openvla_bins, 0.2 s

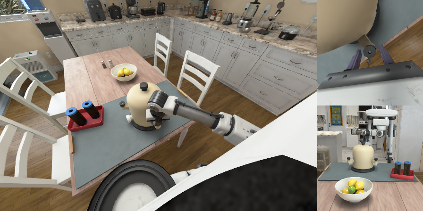R -4 91 593, -1 48 88, 100 -8 6, 52. Base. Head -27 49. Camera 656, 0 -66 -75

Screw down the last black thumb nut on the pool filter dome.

127 122 121 128 128 128 120 128 128 128 128 128
